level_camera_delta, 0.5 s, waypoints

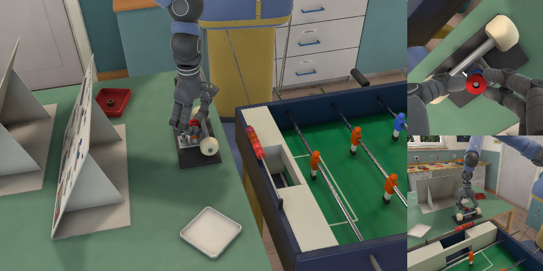R -73 752 954, 1 100 0, -56 0 -83, 22, tips 0 -24 158, 15 20 159, -15 21 160. Base. Camera 1576, -4 64 77, 100 6 0

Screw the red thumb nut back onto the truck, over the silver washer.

R501500499500575500485t500508497i500494498m500492497 B500501500
